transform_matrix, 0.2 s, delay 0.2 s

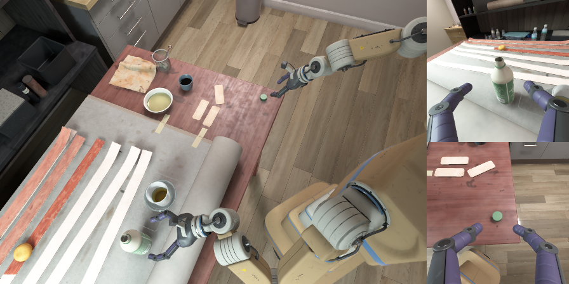R 549 39 100, 49 29 -82, 52 -86 0, 52, tips 0 -34 146, 0 34 147. L 258 701 184, 35 85 -39, 90 -42 -12, 89, tips 0 53 146, 0 -53 147. Camera 51 542 1022, 41 -16 -90, -50 -86 -7
right matrix: 0.704 0.518 0.485 0.549 0.426 -0.855 0.295 0.039 0.568 -0.001 -0.823 0.100; gripper: 0.052; thumb: 0.000 -0.034 0.146; index: 0.000 0.034 0.147
left matrix: 0.271 0.898 0.347 0.258 0.310 -0.423 0.851 0.701 0.911 -0.123 -0.393 0.184; gripper: 0.089; thumb: 0.000 0.053 0.146; index: 0.000 -0.053 0.147

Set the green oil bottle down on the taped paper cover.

done
